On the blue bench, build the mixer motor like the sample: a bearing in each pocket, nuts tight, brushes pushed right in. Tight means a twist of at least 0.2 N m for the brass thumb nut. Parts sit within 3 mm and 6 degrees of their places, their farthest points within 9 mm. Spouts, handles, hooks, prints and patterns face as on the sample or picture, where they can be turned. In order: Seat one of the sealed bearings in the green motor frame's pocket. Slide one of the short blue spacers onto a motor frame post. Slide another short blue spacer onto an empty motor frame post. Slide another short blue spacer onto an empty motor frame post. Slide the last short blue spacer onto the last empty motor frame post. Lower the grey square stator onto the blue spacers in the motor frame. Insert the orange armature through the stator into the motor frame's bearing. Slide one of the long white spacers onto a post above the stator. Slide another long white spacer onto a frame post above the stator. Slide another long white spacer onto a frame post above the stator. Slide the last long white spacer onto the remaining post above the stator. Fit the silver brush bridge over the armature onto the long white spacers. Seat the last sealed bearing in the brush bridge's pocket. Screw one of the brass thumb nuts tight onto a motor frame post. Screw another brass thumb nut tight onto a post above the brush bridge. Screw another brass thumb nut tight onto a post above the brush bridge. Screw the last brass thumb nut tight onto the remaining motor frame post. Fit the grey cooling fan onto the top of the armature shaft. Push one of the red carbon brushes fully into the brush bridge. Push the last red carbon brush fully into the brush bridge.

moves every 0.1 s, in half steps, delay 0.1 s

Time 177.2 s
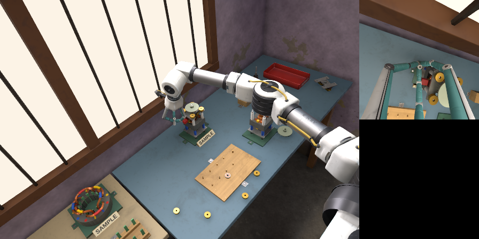C543 R460711481485594530586498551009t500491700i509506701m489506701e552646420

R593384494491530502500e574438524
R614410494491538502500
R629436492491544502500
R640464491492548500500
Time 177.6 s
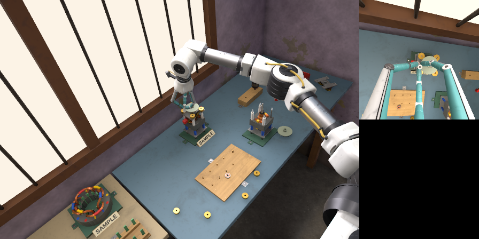C543 R477692480489595528594501534009t500491700i509506701m489506701e565634425

R644480492492550500500
R646490493492552498500
R648492494492552498500
R648492492492552498500
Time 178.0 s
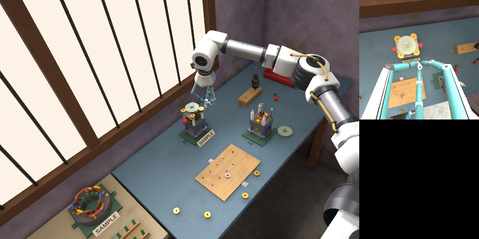C543 R503689479497596526600502504009t500491700i509506701m489506701e586632429

R648492492492552500500
R646492493492552500500
R646492493492550500500
R646492493492550498500
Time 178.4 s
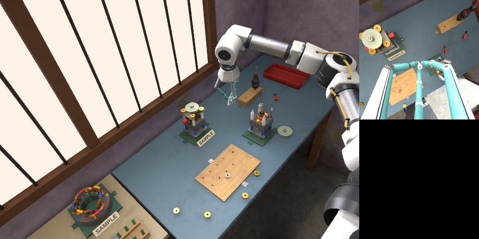C543 R529688478504597522596502472009t500491700i509506701m489506701e606633429

R648494494492550498500
R645500495492550498500
R639510495494550498500
R621526494494542498500
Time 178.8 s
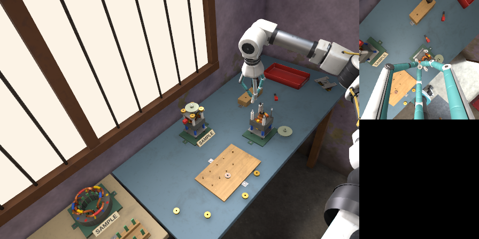C543 R556688477510598515583500445009t500491700i509506701m489506701e624635426

R597538495496534499500
R566540495499524498500
R541532495499516498500
R520518496
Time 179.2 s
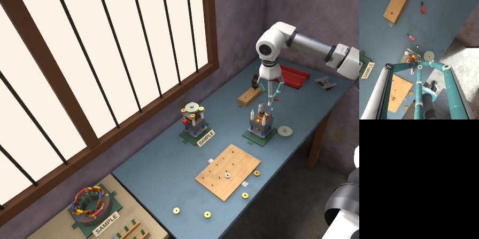C543 R572694476513598511571499429009t500491700i509506701m489506701e637640422

hold
hold
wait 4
R496500499498500493500
R494504500496500486500
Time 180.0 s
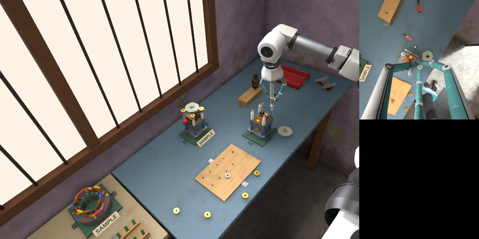C543 R574696476514598510569498428009t500491700i509506701m489506701e638641422

R494512500496500484500
R496518501497500489500
R501528498e494502505
R501540496
